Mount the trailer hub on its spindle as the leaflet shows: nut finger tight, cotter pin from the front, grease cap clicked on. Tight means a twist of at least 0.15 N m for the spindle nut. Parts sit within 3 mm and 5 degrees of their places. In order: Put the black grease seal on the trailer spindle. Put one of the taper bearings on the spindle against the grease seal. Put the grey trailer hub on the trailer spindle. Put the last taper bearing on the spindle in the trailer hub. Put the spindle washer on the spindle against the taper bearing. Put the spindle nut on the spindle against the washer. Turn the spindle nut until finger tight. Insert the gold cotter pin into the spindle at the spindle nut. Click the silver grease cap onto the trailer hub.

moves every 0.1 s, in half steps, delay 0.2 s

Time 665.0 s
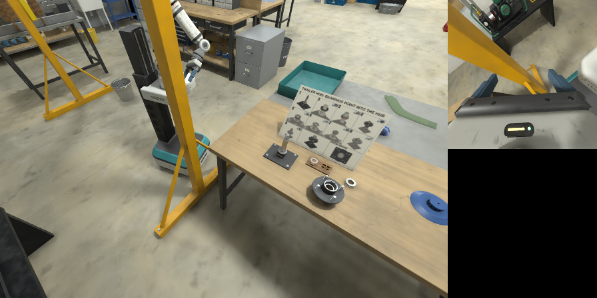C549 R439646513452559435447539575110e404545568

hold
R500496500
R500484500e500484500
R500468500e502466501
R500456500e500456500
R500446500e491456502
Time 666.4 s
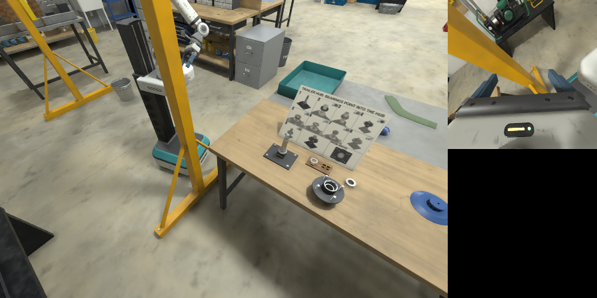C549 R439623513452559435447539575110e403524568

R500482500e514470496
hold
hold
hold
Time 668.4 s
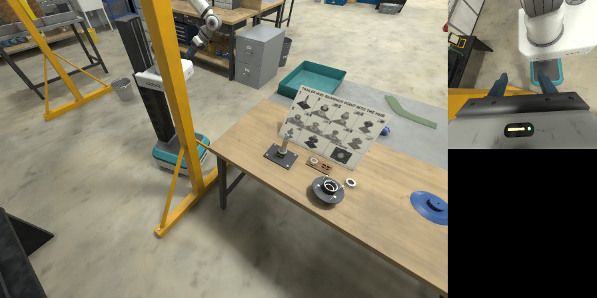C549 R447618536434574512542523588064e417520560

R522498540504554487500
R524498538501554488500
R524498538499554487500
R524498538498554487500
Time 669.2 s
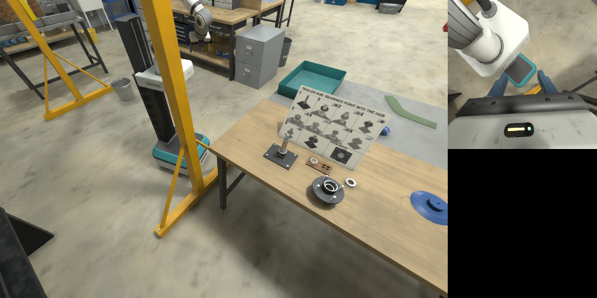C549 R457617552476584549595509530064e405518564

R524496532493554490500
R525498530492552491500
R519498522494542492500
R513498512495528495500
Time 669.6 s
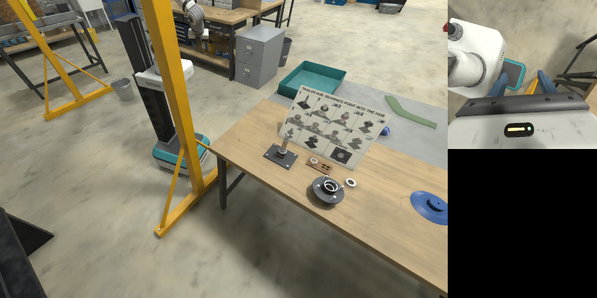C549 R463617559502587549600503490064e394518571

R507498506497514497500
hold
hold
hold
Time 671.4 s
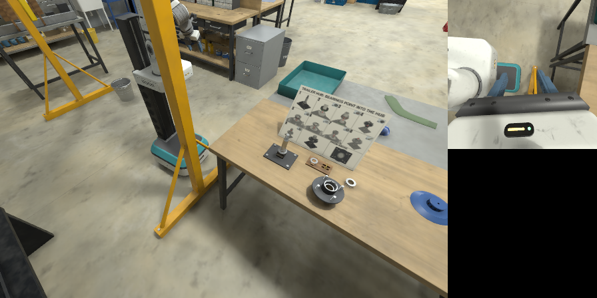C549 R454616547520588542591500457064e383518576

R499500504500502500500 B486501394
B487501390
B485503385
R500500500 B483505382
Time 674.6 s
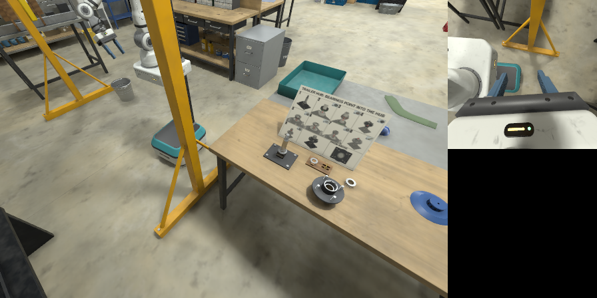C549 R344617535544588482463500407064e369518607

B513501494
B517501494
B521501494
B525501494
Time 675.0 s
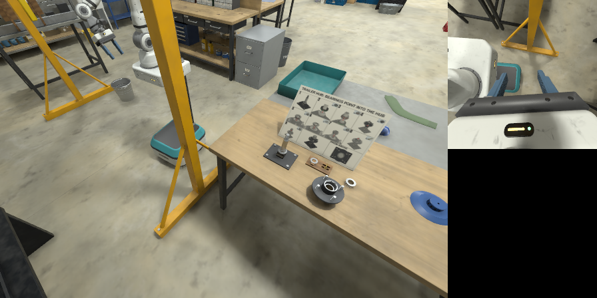C549 R342616531544588482463500407064e366518603

B528501494
B531501494
B534500494
B538500494
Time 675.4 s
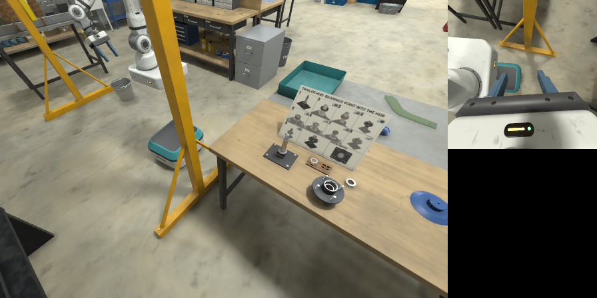C549 R336616522544588482463500407064e360518593

B541500494
B543500494
B546500494
B548499494
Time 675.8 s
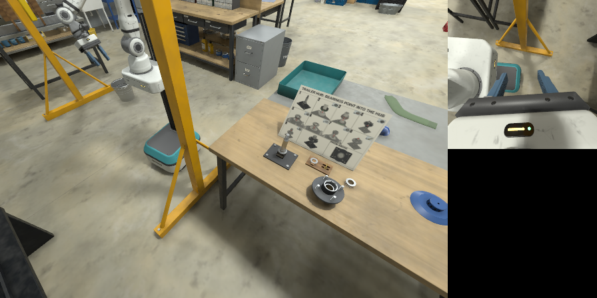C549 R327616508544588482463500407064e351518579

B550499494
B552499494
B554499494
B556498494
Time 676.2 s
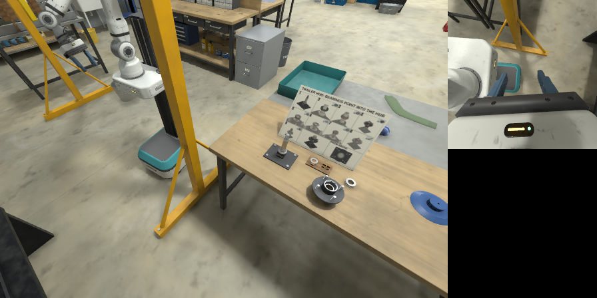C549 R317616491544588482463500407064e340518561

B557498494
B557498494
B558498494
B559497494
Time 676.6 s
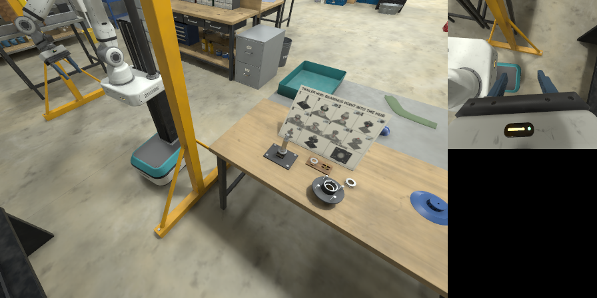C549 R304616471544588482463500407064e327518541

B559497495
B559498498
B558498499
R501500502 B558498500
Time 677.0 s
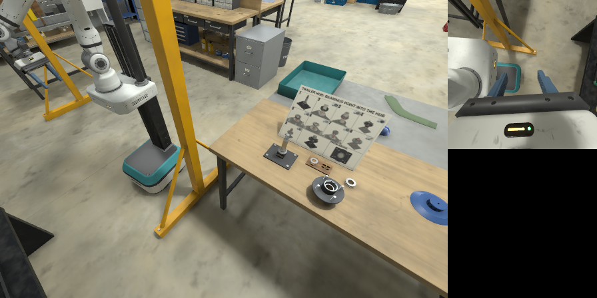C549 R290616450543588482462500408064e314518520

B557498501
B556498502
B555498503
B553498504
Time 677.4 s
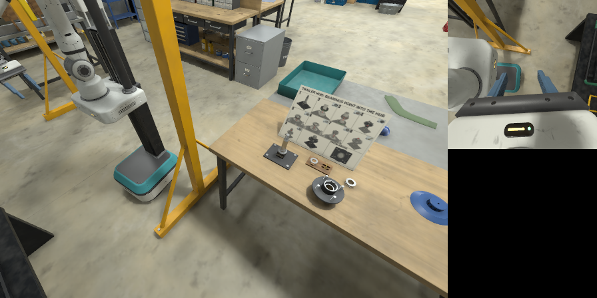C549 R278616432543588482461500408064e304518504

B551498504
B549499504
B547499504
B545499504
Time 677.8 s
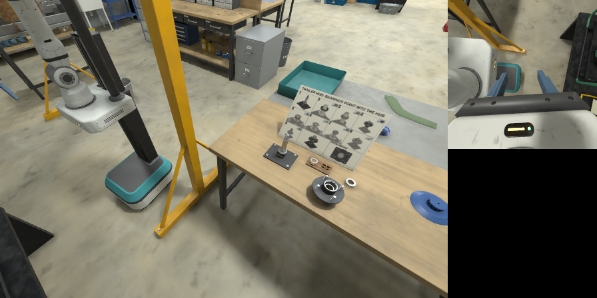C549 R266616414543588482461500408064e292518485

B542499504
B539499504
B536499504
B533499504
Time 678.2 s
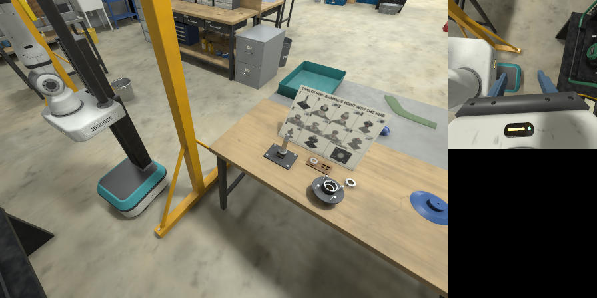C549 R254617396543588482461500408064e279518466

B530499505
B526499505
B523499505
B519499505
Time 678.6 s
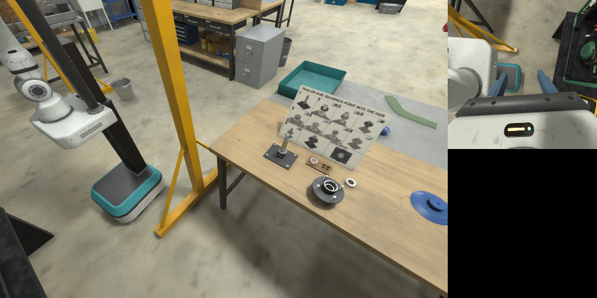C549 R247617384543588482461500408064e272518455

B515500505
B511500505
B508500505
hold
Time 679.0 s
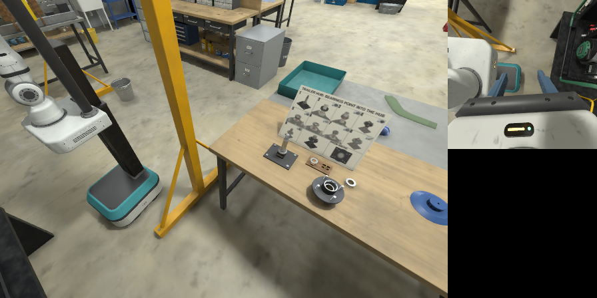C549 R243617378543588482461500408064e269518450

hold
hold
hold
hold
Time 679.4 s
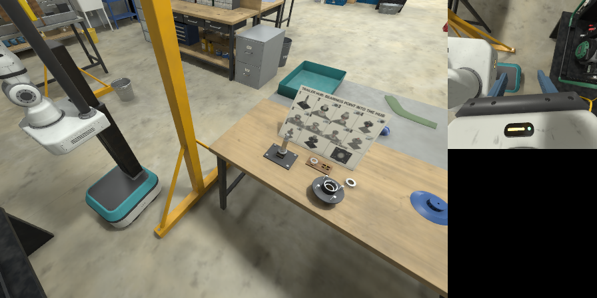C549 R242616377543588482461500408064e268518449

B500500500
B502500502
B505500507
B509500514
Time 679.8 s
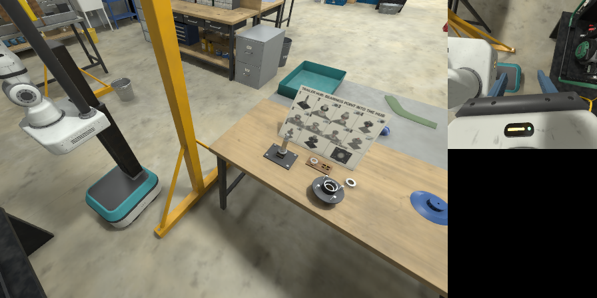C549 R242616377543588482461500408064e268518449

B514500524
B519501534
R501500498 B524501545
B529501554
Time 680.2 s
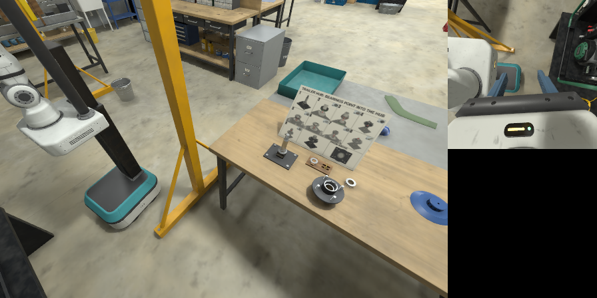C549 R241616372544588482463500407064e265518444

B533502564
B537503574
B541504583
B544505587
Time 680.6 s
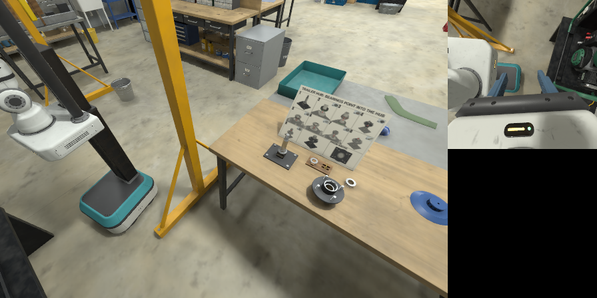C549 R243616359545588487472500404064e260518432

B547505593
R502500501 B550507598
B553508604
B555509606
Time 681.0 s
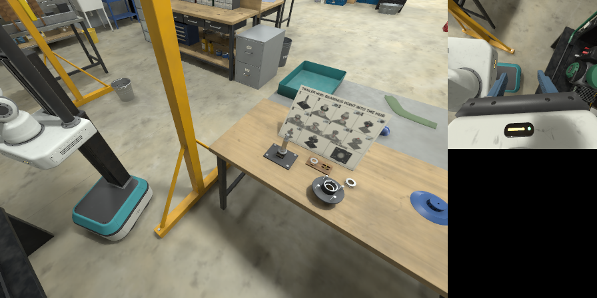C549 R250616340547588494488500401064e255518414

R500500500500498500500 B556509607
B558512607
B559513602
B557510596
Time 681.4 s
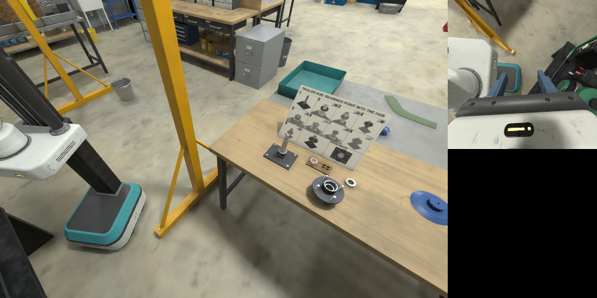C549 R265616319547588505512500401064e253518390

B556511594
B560516583
B557515577
B552508567
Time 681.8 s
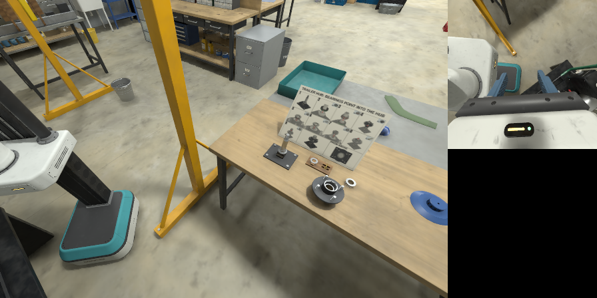C549 R286616301544588517538499408064e257518366

B553511564
R500500500500502500500 B553515557
B548512558
B543510557
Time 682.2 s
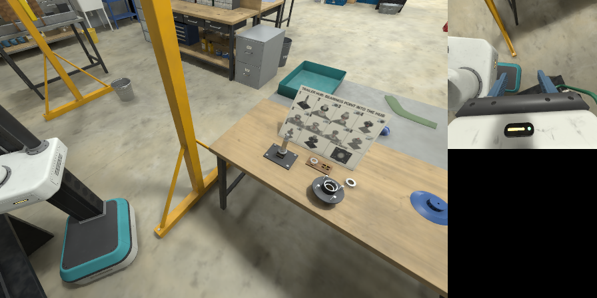C549 R310616287539588527557499418064e266518344

B543514550
B539515547
B533512542
B529513538
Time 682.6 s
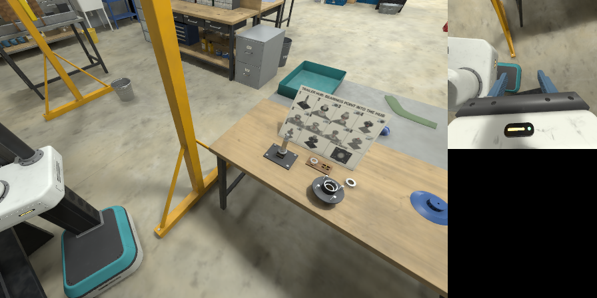C549 R331617278533588533570500429064e275518328

B525516526
B519515523
R500500500 B514514518
R486496498 B511516509
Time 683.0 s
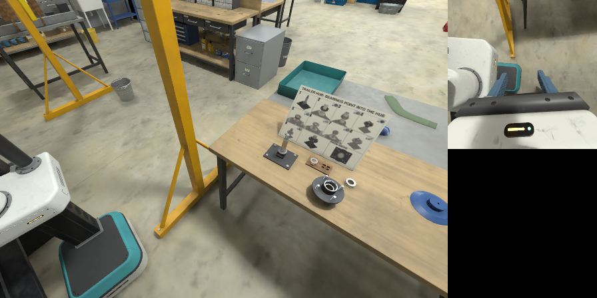C549 R345617275529588537578500438064e282518319

B506517501
B501516497
B502516500
B508516508
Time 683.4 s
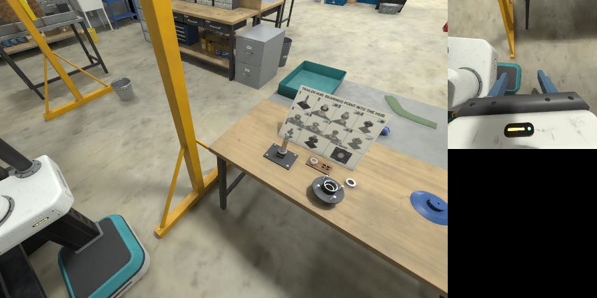C549 R350617274527588538581501441064e285518316

B517516519
B526515525
R500500500 B533514533
B540514542
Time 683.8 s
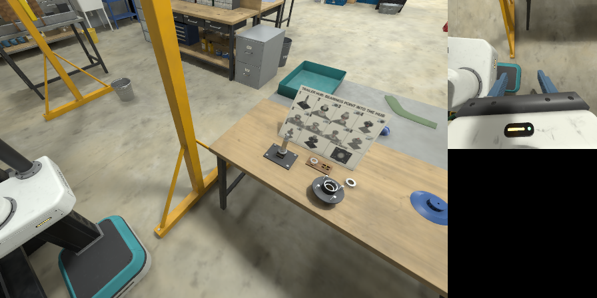C549 R356616274525588539584500446064e291518311

B545514550
B549513556
B551513562
B553514564
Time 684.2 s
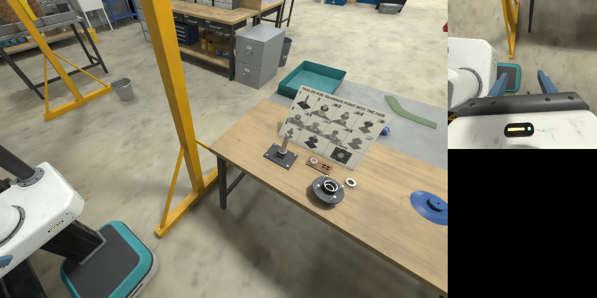C549 R376617273520588542590500457064e307518301

B550513565
B547513560
B544516552
B540516544
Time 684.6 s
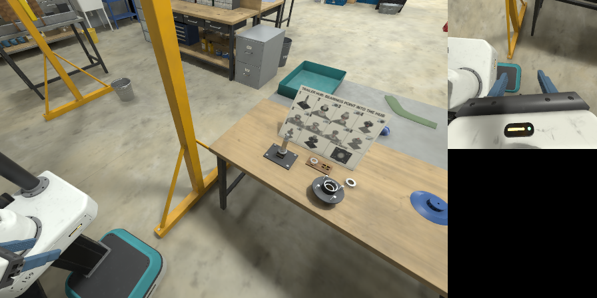C549 R399617276512588545597500475064e326518290

B531515536
B525516524
B518518508
B510518498
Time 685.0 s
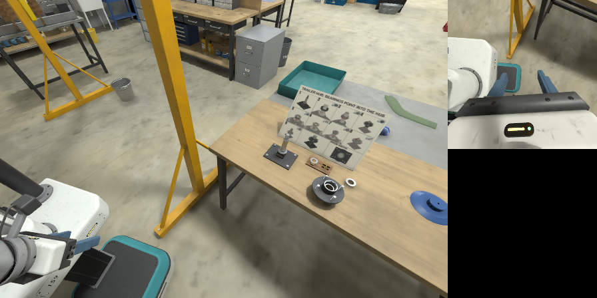C549 R414616281505588547599500488064e339518286

B506518494
B507518495
B510518496
B513518496
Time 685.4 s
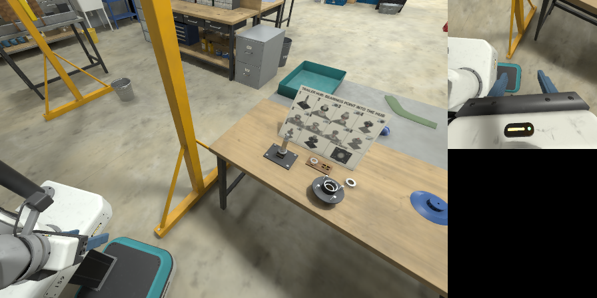C549 R417616281505588547599500490064e341518285

B516517494
R499500498 B519517490
B522517486
B525516484
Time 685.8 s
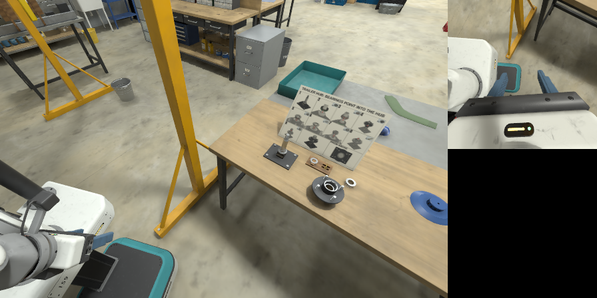C549 R421616282504588547600500492064e346518284

B528516483
B530515482
B532515482
B535514482
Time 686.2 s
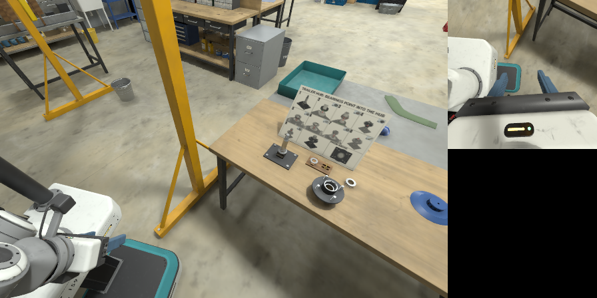C549 R430617280504588547600500492064e356518281

B538514482
B541513482
B543513481
B545512481
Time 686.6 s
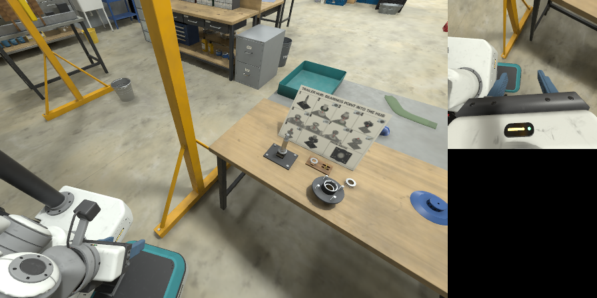C549 R444616276504588547600500492064e369518278

B547512481
B549511481
B551510481
B553510481
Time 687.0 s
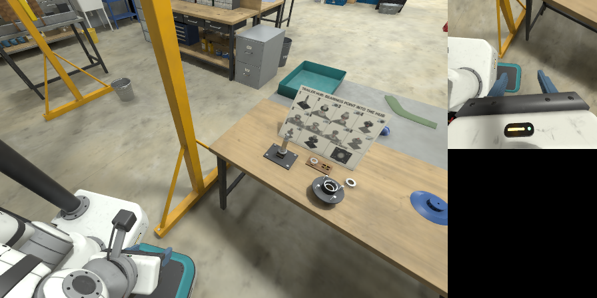C549 R461616272504588547600500492064e387518273

B555509481
B557508481
B558507481
B559507481
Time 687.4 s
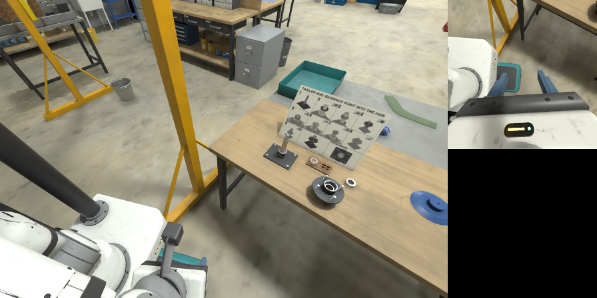C549 R481616266504588547600500492064e408518268

B560506481
B560505481
B561504481
B562503481
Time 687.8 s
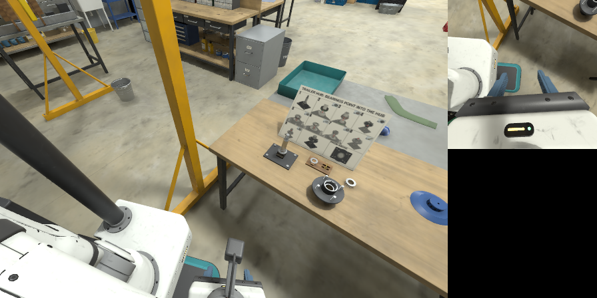C549 R504616260504588547600500492064e430518262

B562502481
B562502481
B562501481
B561500480
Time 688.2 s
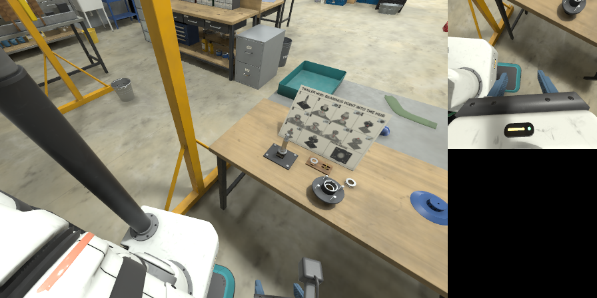C549 R528617254504588547600500492064e455518255

B561499480
B560498482
B560498484
B559497486
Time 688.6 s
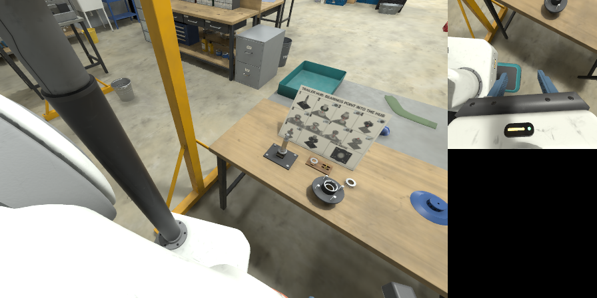C549 R553616247504588547600500491064e479518249

B558497488
B557497490
B556497492
B555496494
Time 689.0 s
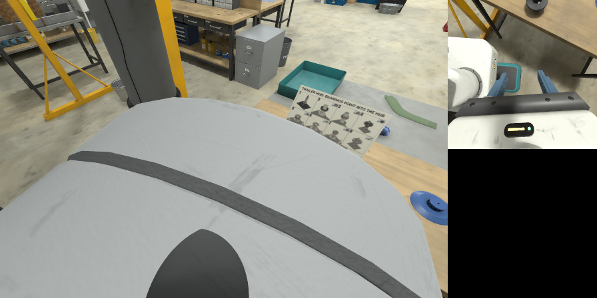C549 R574617240505588547599500490064e497518244

B554496496
B552496499
B550497502
B549497505
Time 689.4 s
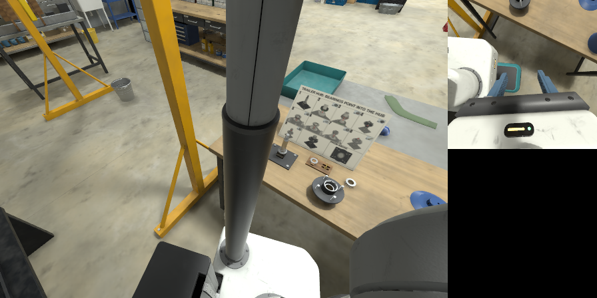C549 R599616231506588547599500488064e525518236

B548497506
B546497506
B543498506
B541498507
